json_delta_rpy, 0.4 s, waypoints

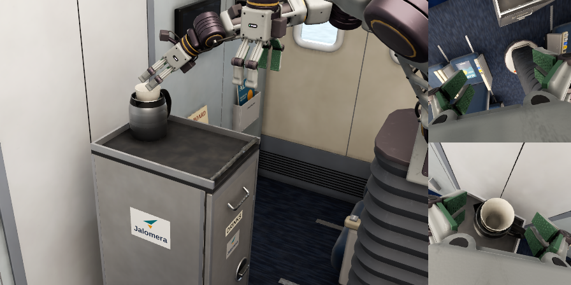R 852 55 1197, 72 16 -68, 21 -98 0, 112. L 435 264 1347, 0 0 -100, 0 -100 0, 112. Camera 49 1181 1710, 41 -78 -47, -88 -48 3

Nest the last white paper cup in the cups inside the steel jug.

{"right": {"position": {"x": -73.5, "y": -16.8, "z": 42.6}, "rotation": {"roll": 0.0, "pitch": 0.2, "yaw": 0.0}}, "left": {"position": {"x": -0.9, "y": -0.8, "z": 0.4}, "rotation": {"roll": 0.1, "pitch": -0.1, "yaw": 0.0}}}
